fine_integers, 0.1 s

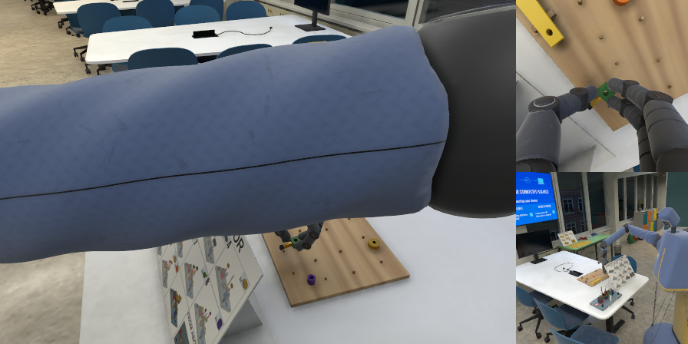R 666 -481 71, 1 -4 -100, 15 -99 4, 13, tips 0 -18 175, 15 17 177, -15 19 177. Base. Camera 122 -710 650, 71 42 -56, 51 -86 -1
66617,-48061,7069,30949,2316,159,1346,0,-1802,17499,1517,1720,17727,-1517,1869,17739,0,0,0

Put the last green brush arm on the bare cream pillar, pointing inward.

70182,-44716,9256,30990,1775,131,0,0,-251,16826,1517,511,17252,-1517,572,17232,-1,-10,-7
